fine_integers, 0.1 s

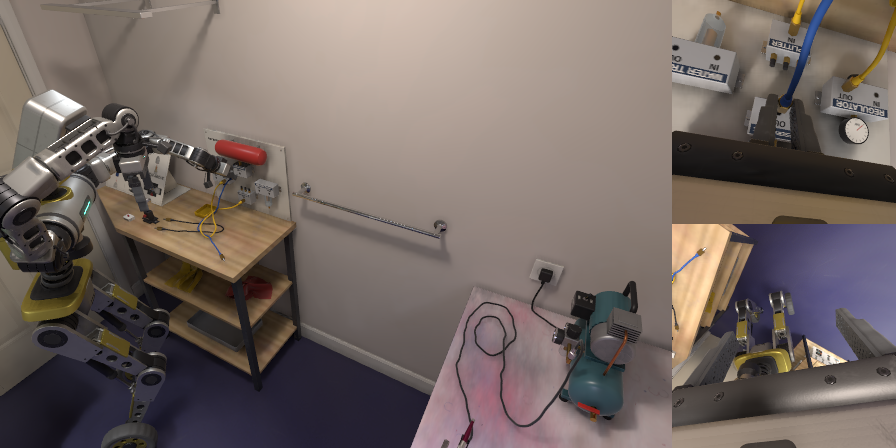R 342 -214 1258, 0 0 -100, 0 -100 0, 110. L 562 338 998, 49 49 -72, -71 71 0, 16. Base. Camera 580 -1217 1784, 22 79 -57, 96 -28 -1
34231,-21409,125756,-31410,27,-14,11000,56221,33783,99817,-9173,22235,3712,1554,0,0,0

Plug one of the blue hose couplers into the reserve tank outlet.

34230,-21413,125754,-31410,28,-13,11000,56421,33933,99818,-9172,22246,3707,0,3,2,0
